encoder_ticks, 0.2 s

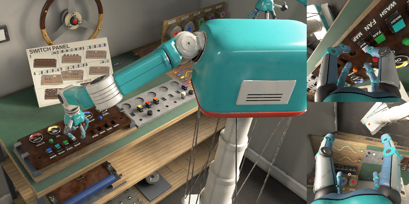R joints 79 47 -46 112 99 -112 -8, 387 -160 473, 0 0 -100, 0 100 0, 126, tips 0 -73 123, 72 0 123, 0 72 123, -72 0 123. L joints -49 63 16 85 85 -58 -87, 70 679 103, 6 -9 -99, -60 79 -10, 49, tips 0 31 123, 32 0 123, 0 -31 123, -31 0 123. Torso joints 680. Base. Camera -996 509 1111, 78 -11 -62, -9 -99 6
2950,2581,1524,3317,3172,771,1954,126,0,-73,123,72,0,123,0,72,123,-72,0,123,1489,2770,2234,3010,3020,1387,1053,49,0,31,123,32,0,123,0,-31,123,-31,0,123,680,0,0,2048

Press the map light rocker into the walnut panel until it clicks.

2950,2580,1524,3316,3172,770,1954,126,0,-73,123,72,0,123,0,72,123,-72,0,123,1512,2756,2222,2990,3035,1384,1028,50,0,31,123,32,0,123,0,-31,123,-31,0,123,680,0,0,2048
